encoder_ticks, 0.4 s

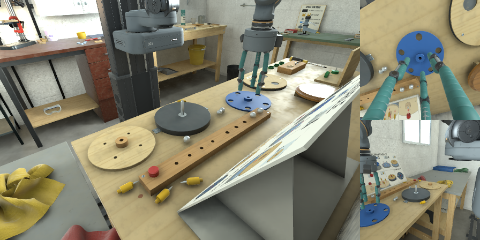R joints -3 -20 40 107 -10 39 -6, 553 158 922, 0 0 -100, -34 94 0, 59. Torso joints 817. Base. Camera 911 -472 1213, -66 52 -54, 63 77 -3
2008,1816,2499,3266,1933,2489,1979,59,817,0,0,2048

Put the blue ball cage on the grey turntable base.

2008,1815,2553,3270,1951,2421,1999,49,817,0,0,2048
